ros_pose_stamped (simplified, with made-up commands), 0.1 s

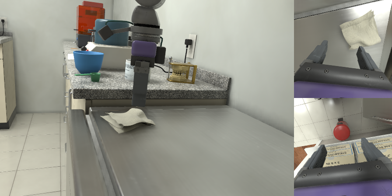R 451 53 1071, 0 0 -100, 0 100 0, 94. L 177 554 943, -1 0 -100, -93 36 0, 80. Camera 673 379 1082, -90 35 -26, 34 94 10
right_pose: {position: {x: 0.4514, y: 0.0528, z: 1.0709}, orientation: {x: 0.000, y: 1.000, z: 0.000, w: 0.000}}
right_gripper: {position: 0.0940}
left_pose: {position: {x: 0.1769, y: 0.5543, z: 0.9431}, orientation: {x: 0.565, y: -0.825, z: 0.000, w: 0.003}}
left_gripper: {position: 0.0802}

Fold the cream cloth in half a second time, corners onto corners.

right_pose: {position: {x: 0.4512, y: 0.0528, z: 1.0710}, orientation: {x: 0.000, y: 1.000, z: 0.000, w: 0.000}}
left_pose: {position: {x: 0.1763, y: 0.5545, z: 0.9429}, orientation: {x: 0.565, y: -0.825, z: 0.000, w: 0.002}}
left_gripper: {position: 0.0938}
